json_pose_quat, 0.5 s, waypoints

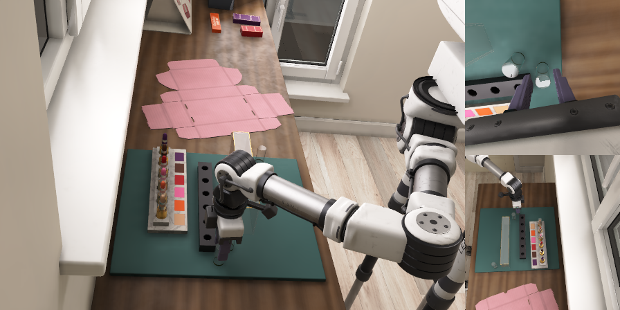R 664 123 862, 1 1 -100, -10 100 1, 36. Base. Camera 803 848 1723, -14 -76 -63, -99 7 13
{"arm": {"position": [0.664, 0.123, 0.862], "rotation": [0.003, -0.049, 0.999, 0.004], "gripper": 0.036}, "base": [0.000, 0.000, 0.000]}

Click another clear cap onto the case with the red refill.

{"arm": {"position": [0.664, 0.124, 0.858], "rotation": [0.004, -0.050, 0.999, 0.004], "gripper": 0.000}}
